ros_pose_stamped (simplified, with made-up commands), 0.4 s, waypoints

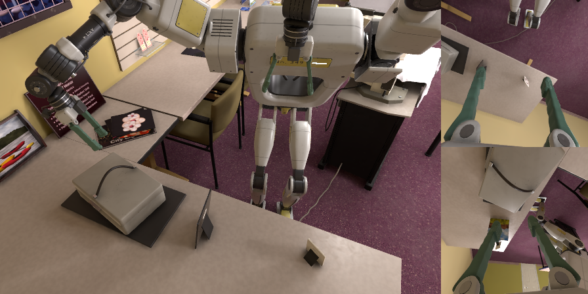R 475 -680 367, -4 38 -92, -98 -21 -4, 60. L 352 -48 539, 0 0 -100, 0 100 0, 124. Camera 1147 -121 1035, -71 -13 -69, -15 99 -3
right_pose: {position: {x: 0.4750, y: -0.6798, z: 0.3670}, orientation: {x: -0.764, y: 0.615, z: 0.138, w: 0.140}}
right_gripper: {position: 0.0601}
left_pose: {position: {x: 0.3516, y: -0.0481, z: 0.5388}, orientation: {x: 0.000, y: 1.000, z: 0.000, w: 0.001}}
left_gripper: {position: 0.1240}

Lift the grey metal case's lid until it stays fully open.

right_pose: {position: {x: 0.4910, y: -0.7082, z: 0.3101}, orientation: {x: -0.871, y: 0.425, z: 0.176, w: 0.174}}
left_pose: {position: {x: 0.3516, y: -0.0483, z: 0.5388}, orientation: {x: 0.000, y: 1.000, z: 0.000, w: 0.000}}
